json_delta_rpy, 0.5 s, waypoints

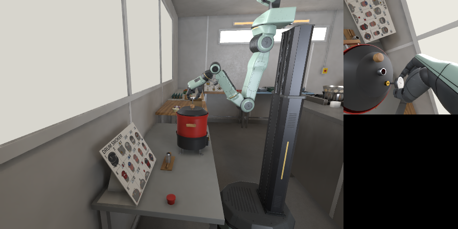R 515 34 394, 16 -46 -87, 94 33 0, 20, tips 20 29 148, 20 82 150, 8 54 76, -13 51 67. Base. Camera 408 1312 597, 20 -95 -25, -98 -20 0

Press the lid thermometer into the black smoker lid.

{"arm": {"position": {"x": 1.7, "y": -1.5, "z": -7.5}, "rotation": {"roll": 0.9, "pitch": -0.8, "yaw": 0.4}, "grip": 0.04, "thumb": {"thumb_x": 2.0, "thumb_y": 20.0, "thumb_z": -5.1}, "index": {"index_x": 3.4, "index_y": -19.6, "index_z": -5.8}, "middle": {"middle_x": 0.0, "middle_y": 0.1, "middle_z": 0.0}, "ring": {"ring_x": 0.0, "ring_y": -0.8, "ring_z": 0.5}}, "base": {"forward": -0.2, "left": 0.0, "turn_left": 0.0}}
